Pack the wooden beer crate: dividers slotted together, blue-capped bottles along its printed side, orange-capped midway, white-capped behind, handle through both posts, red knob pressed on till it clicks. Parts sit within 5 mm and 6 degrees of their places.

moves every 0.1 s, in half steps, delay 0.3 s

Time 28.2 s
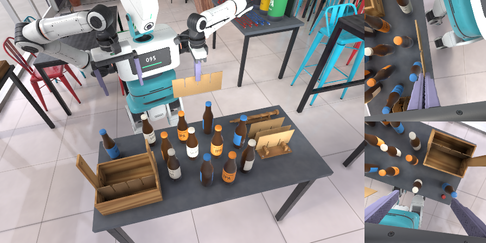C547 R433622416500600500408500460128e361571429 L507648460500600500480500598002e562585512

B500500499
B500500493
B500500482
B500500469
R497500499 L497498499 B500500456
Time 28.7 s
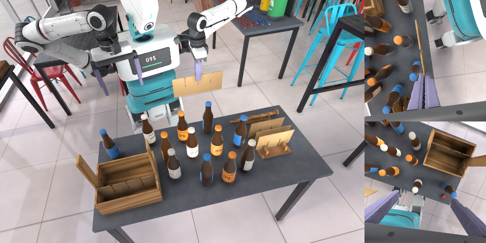C547 R433622416500600500408500461128e361571429 L507648460500600500480500598002e562585512

B500500446
L499500498 B500500438
R498500501 B500500431
B500500427
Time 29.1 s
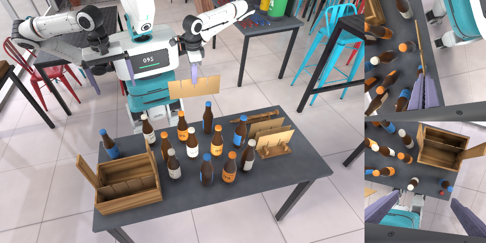C547 R423622417500600500404500471128e354571436 L502648453500600500491500600002e562585501

B500500426
B500500427
B500500429
B500500435
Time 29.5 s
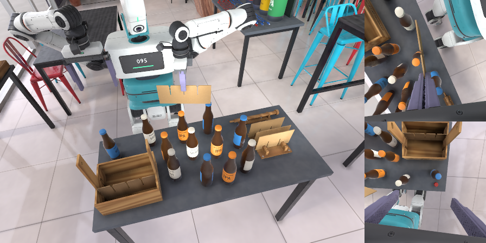C547 R403622422500600500400500492128e340571455 L488648440500600501512499599002e557585476

B500500443
B500500453
R502500499 B500500464
B500500476
